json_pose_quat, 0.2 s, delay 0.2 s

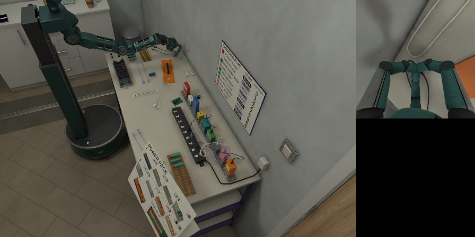R 810 -46 33, 43 3 -90, -90 -5 -43, 0, tips 0 -4 137, 7 4 137, -7 4 137. Base. Camera 193 -1667 1298, 23 60 -77, 94 -35 1
{"arm": {"position": [0.810, -0.046, 0.033], "rotation": [0.162, -0.709, 0.669, -0.153], "gripper": 0.000, "thumb": [0.000, -0.004, 0.137], "index": [0.007, 0.004, 0.137], "middle": [-0.007, 0.004, 0.137]}, "base": [0.000, 0.000, 0.000]}

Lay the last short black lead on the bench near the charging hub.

{"arm": {"position": [0.809, -0.045, 0.040], "rotation": [0.162, -0.710, 0.669, -0.152], "gripper": 0.016, "thumb": [0.000, 0.014, 0.121], "index": [-0.016, -0.009, 0.114], "middle": [0.016, -0.009, 0.114]}}
